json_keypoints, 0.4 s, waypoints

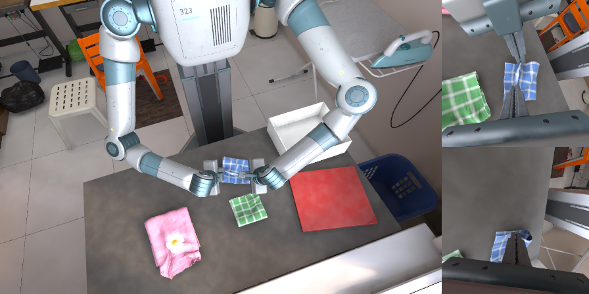R 355 -58 43, -51 34 -79, -79 17 59, 2. L 405 25 42, -50 -23 -83, -86 19 47, 3. Base. Camera 865 -131 1048, -53 9 -85, 27 96 -7
{"right": {"points": [416.1, -99.3, 137.7, 363.5, -60.0, 36.6, 345.9, -56.1, 49.8]}, "left": {"points": [465.4, 52.7, 142.0, 395.3, 26.9, 47.4, 414.9, 22.6, 36.7]}, "base": [0.0, 0.0, 0.000]}

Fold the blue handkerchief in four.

{"right": {"points": [422.4, -103.4, 127.8, 363.7, -63.4, 30.3, 345.8, -58.9, 45.9]}, "left": {"points": [473.0, 55.7, 132.3, 398.6, 32.7, 40.2, 419.3, 27.6, 28.0]}}
